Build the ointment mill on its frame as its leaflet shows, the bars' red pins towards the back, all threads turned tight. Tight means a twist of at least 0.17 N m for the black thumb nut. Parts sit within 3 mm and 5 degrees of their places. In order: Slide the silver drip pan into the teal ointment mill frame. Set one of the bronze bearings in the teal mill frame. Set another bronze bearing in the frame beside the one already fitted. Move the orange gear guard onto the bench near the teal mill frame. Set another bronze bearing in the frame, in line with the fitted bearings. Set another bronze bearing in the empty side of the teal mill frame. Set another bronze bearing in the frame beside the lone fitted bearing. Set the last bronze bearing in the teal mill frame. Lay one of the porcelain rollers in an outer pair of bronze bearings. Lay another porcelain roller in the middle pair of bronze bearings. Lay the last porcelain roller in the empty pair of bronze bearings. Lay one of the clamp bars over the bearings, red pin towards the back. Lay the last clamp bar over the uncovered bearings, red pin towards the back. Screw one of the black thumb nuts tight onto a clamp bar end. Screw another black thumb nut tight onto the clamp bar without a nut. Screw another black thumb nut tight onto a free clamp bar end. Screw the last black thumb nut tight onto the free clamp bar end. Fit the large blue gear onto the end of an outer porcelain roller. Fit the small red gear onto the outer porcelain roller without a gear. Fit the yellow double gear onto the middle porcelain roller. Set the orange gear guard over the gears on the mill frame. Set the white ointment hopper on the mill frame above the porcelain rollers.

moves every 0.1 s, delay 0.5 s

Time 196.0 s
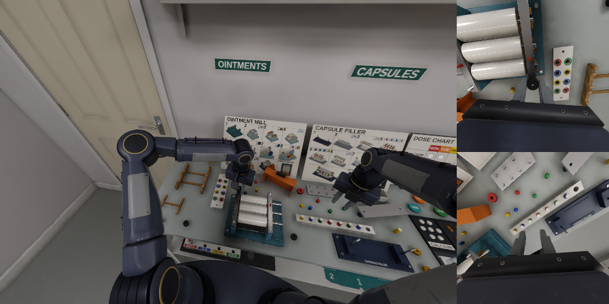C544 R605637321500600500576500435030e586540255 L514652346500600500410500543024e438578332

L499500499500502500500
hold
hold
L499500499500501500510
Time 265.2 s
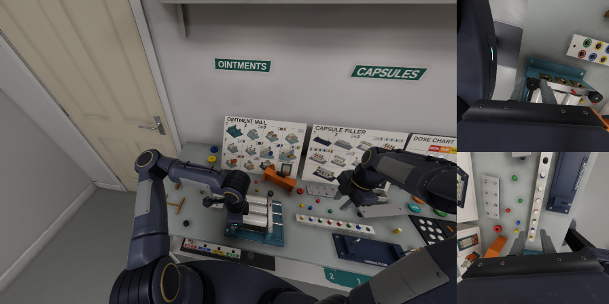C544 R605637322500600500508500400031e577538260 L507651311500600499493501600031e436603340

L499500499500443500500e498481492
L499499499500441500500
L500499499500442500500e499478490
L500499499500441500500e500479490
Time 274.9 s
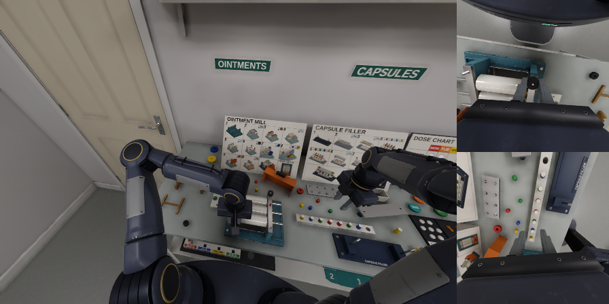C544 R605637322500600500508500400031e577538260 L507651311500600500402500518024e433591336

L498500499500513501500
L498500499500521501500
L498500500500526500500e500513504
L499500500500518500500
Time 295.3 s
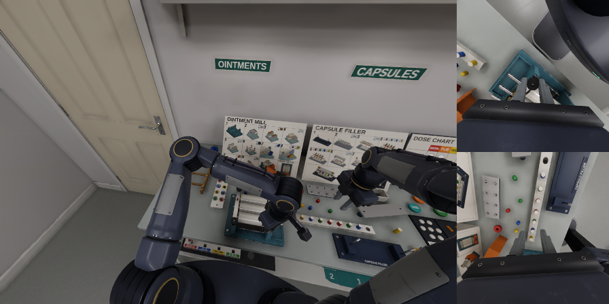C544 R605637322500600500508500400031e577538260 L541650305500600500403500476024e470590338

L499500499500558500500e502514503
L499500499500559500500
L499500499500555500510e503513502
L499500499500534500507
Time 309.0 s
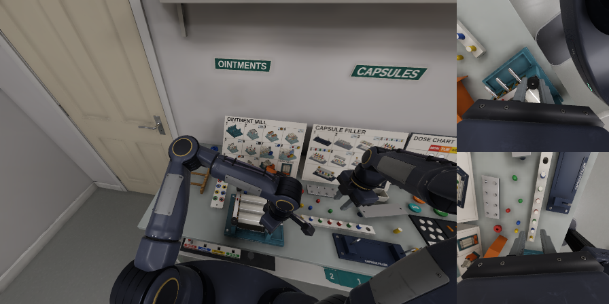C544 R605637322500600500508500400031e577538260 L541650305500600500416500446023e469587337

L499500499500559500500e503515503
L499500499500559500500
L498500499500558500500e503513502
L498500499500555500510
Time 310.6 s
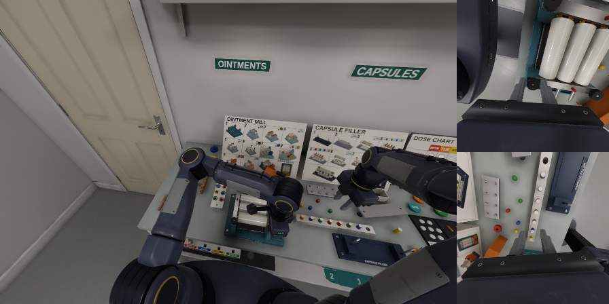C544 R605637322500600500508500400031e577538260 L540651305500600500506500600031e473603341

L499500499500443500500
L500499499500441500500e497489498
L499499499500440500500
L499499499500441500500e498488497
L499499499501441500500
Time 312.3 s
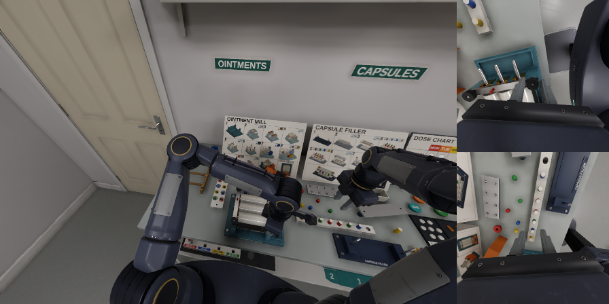C544 R605637322500600500508500400031e577538260 L541650305500600500474500403031e469581335

L499500499500441500500e501483489
L499499499500442500500
L499499499500441500500e501483487
L499499499500441499500
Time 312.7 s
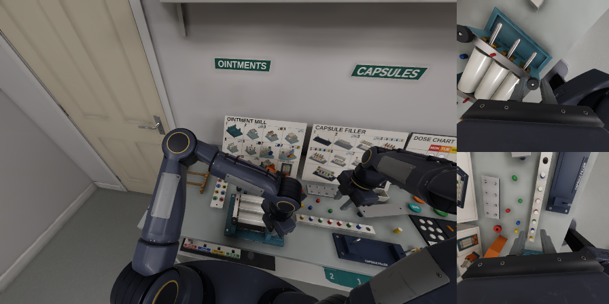C544 R605637322500600500508500400031e577538260 L541651305500600500550500413031e469575331

L499499499500442499500e502484487
L499499499500442500500
L499500500500445500469e504487486
L499499499500466500500
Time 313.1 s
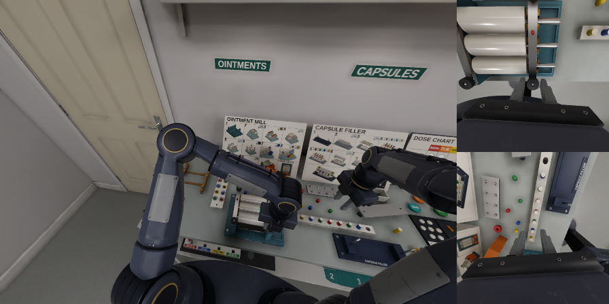C544 R605637322500600500508500400031e577538260 L541651305500600500600500496031e470565324

L499499499500488500500
hold
hold
hold
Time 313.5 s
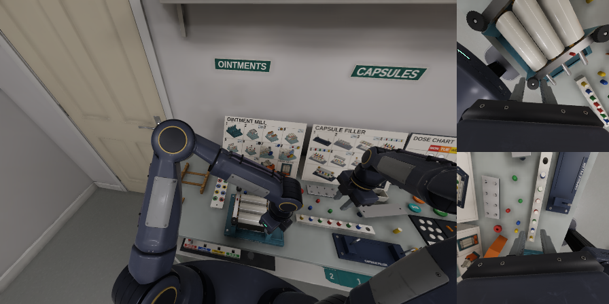C544 R605637322500600500508500400031e577538261 L541651305500600500566500575031e471559318

hold
hold
L499500499500525500500
L499500499500550500500e496514515
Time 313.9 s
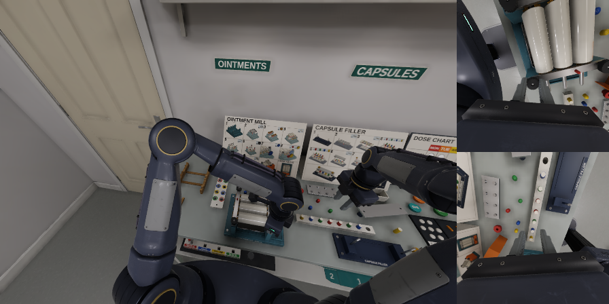C544 R605637322500600500508500400031e577538260 L541651305499600500550500587024e472558317

L499500500500558499500
L499500500500559499500e496518517
L499500500500558500500
L499500500500559500500e497519515
L499500500500558500500
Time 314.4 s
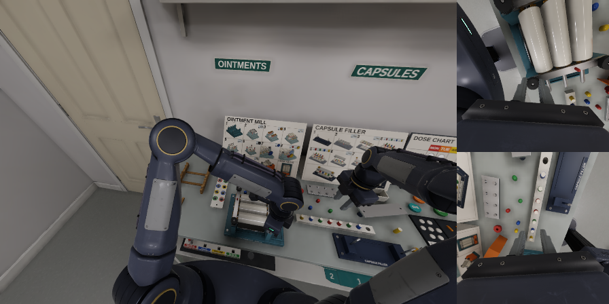C544 R605637322500600500508500400031e577538261 L541651305499600500562500578023e471559318

L499500500500560500500e498520514
L499500500500559500500
L499500499500559500500e499520513
L499500499500558500500
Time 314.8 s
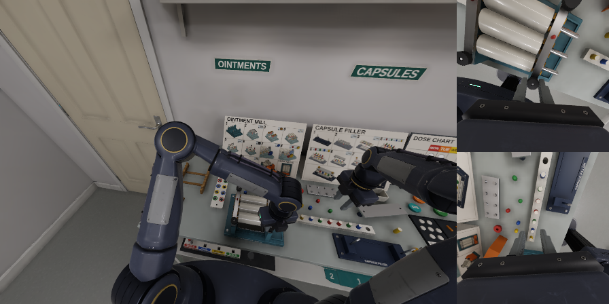C544 R605637322500600500508500400031e577538261 L541651305500600500600500501023e470566325

L499500499500559500500e500520510
L499500499500560500500
L499500499500560500500e501520509
L499500499500558500500
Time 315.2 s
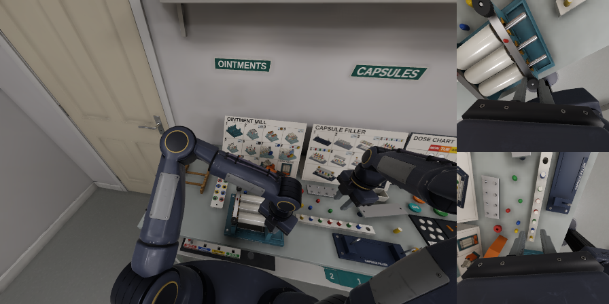C544 R605637322500600500508500400031e577538260 L541651305500600500554500416023e469576332

L499500499500559500500e502518507
L499500499500560500500
L499500499500560500500e502517506
L499500499500560500500
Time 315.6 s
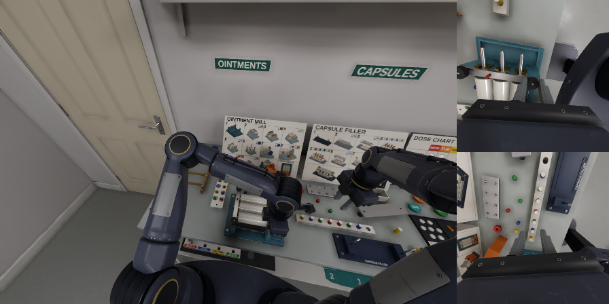C544 R605637322500600500508500400031e577538260 L540650305500600500479500402023e469582335

L499500499500559500500e504517504
L499500499500560500500
L499500499500560500500e503515503
L499500499500560500500
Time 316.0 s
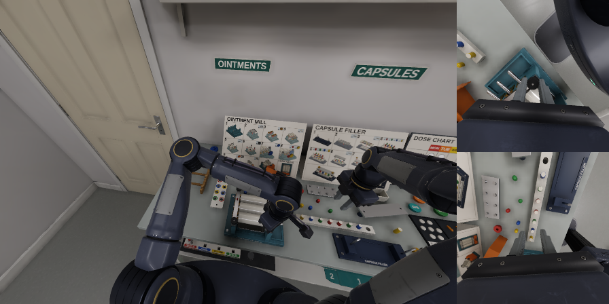C544 R605637322500600500508500400031e577538260 L541651305500600500411500454023e470589338

L499500499500558500500e502514503
L499500499500560500500
L499500499500556500510e503513502
L499500499500534500508
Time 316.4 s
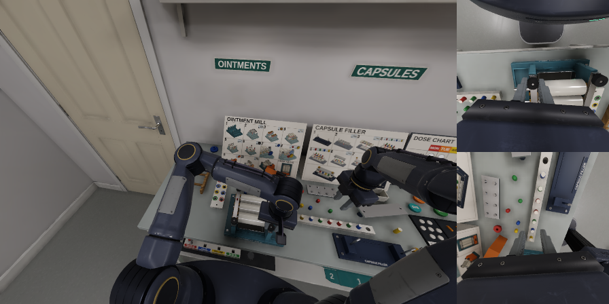C544 R605637322500600500508500400031e577538260 L541651305500600500415500552023e471598340

L499500499500512500500
hold
hold
hold
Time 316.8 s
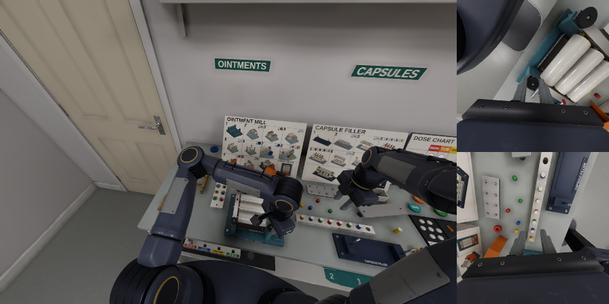C544 R605637322500600500508500400031e577538260 L541651305500600500476500597023e472602341

hold
hold
L499500499500477500500
L498500499500454500500e497492499
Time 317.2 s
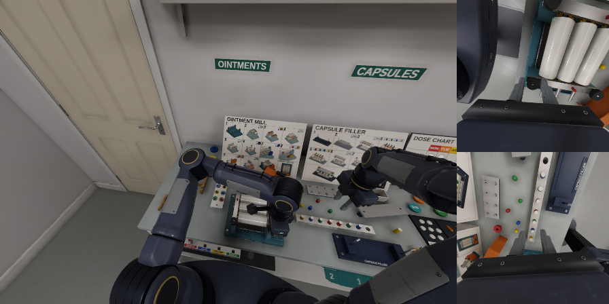C544 R605637322500600500508500400031e577538260 L541651305500600500506500600032e473604341

L499499499500445500500
L499499499500446500500e498490498
L499499500500445500500
L499499499500444500500e497489498
L499499499500445500500
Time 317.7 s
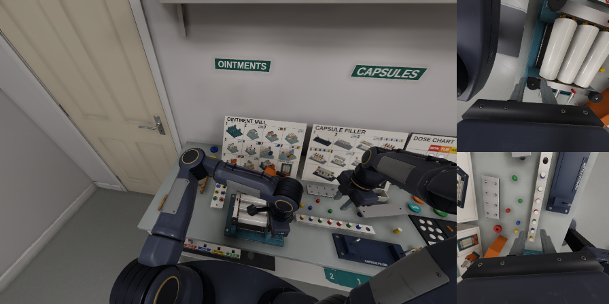C544 R605637322500600500508500400031e577538260 L541651305500600500493500600031e472603341

L499500499500445500500e498488497
L499499499500445500500e498489497
L499499499500445500500
L499499499500445500500e499486495
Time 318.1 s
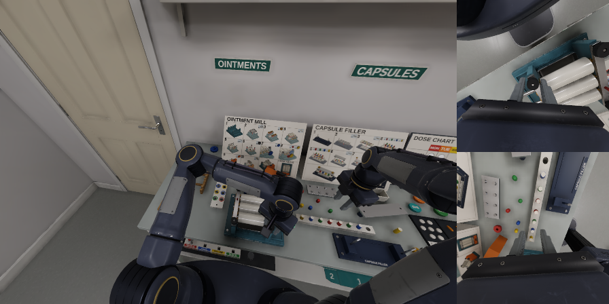C544 R605637322500600500508500400031e577538260 L541651305500600499416500554031e471596340

L499500499500446500500
L499500499500444500500e498486495
L499499499501445500500
L499499499500445500500e499485494
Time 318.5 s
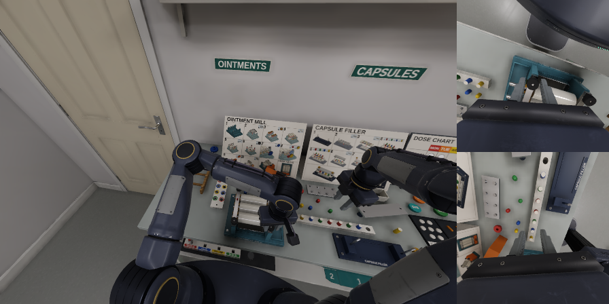C544 R605637322500600500508500400031e577538260 L541651305500600499404500473031e470590338

L499499500500445500500
L499499500500445500500e499485492
L500499499500448499469
L499499499500468499500
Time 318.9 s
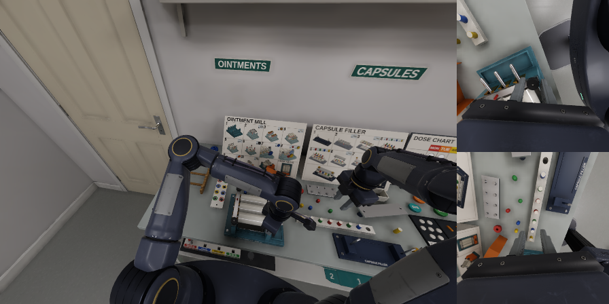C544 R605637322500600500508500400031e577538260 L541651305500600500455500411031e469584336

L499499499500489500500
hold
L499500499500500500500
hold
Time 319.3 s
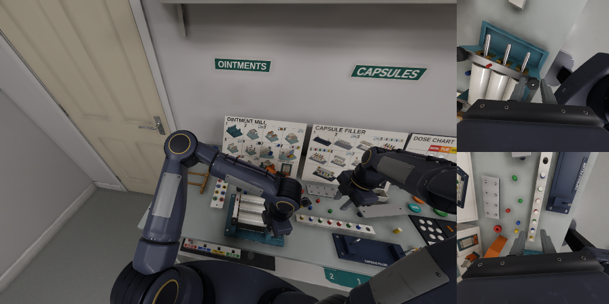C544 R605637322500600500508500400031e577538260 L541651305500600500526500403031e469578333

hold
hold
L499500499500522500500e500510506
L499500499500544500500
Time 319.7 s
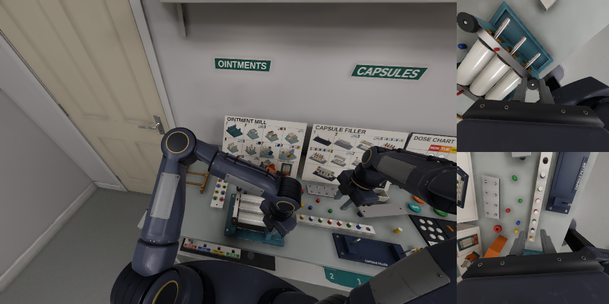C544 R605637322500600500508500400031e577538260 L541651305500600500552500415023e469575332

L499500499500551500500e501517509
L499500499500549500500
L499500499500537500500e500513506
L499500499500525500500
L499500499500519500500
L499500499500517500500
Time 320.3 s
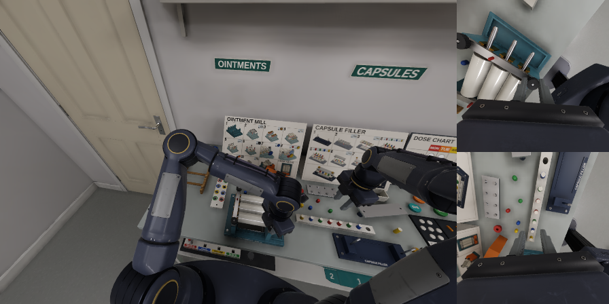C544 R605637322500600500508500400031e577538260 L541651305500600500522500402023e469579333

L499500499500517500500e500507503
L499500499500518500500
L499500499500518500500
L499500499500517500500
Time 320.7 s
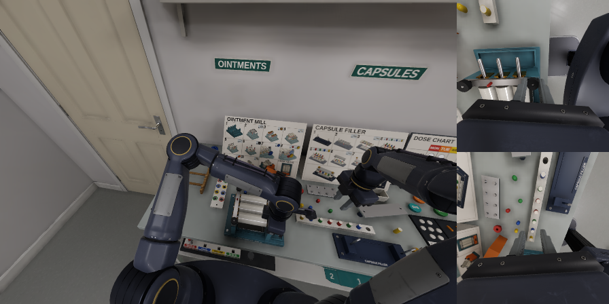C544 R605637322500600500508500400031e577538260 L541651305500600500463500407023e469584336

L499500499500518500500e501508503
L499500499500518500500
L499500499500518500500
L499500499500518500500
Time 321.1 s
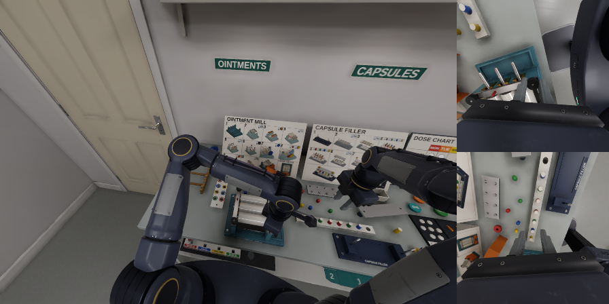C544 R605637322500600500508500400031e577538260 L541651305500600500441500419023e469586337

L499500499500518500500
L499500499500518499500e500508503
L499500499500518499500
L499500499500518500500
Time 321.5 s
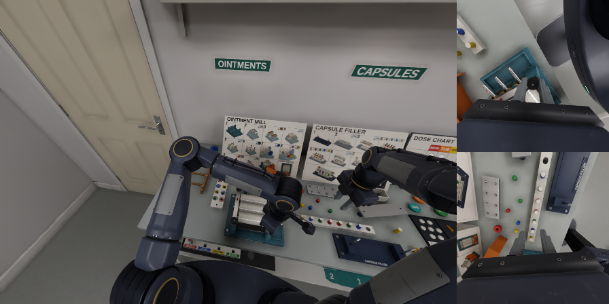C544 R605637322500600500508500400031e577538260 L541651305500600500422500437023e470589338

L499500499500518500500
L499500499500517500500
L499500499500518500500e501508502
L499500499500518500500
